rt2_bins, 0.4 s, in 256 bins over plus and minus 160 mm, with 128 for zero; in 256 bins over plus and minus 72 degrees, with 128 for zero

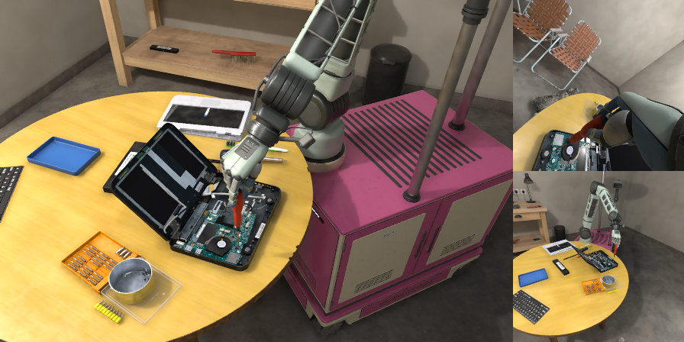R 692 309 941, 12 -1 -99, 93 35 11, 2, tips 14 33 104, 16 62 108, 6 34 55, -8 32 49, -18 32 45. Camera 917 862 1523, -32 -68 -66, -91 42 0

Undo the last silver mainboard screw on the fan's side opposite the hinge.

0 128 125 126 129 128 167 255 128 128 128 128 128 128 126 128 127 128 128 128 128 128 128
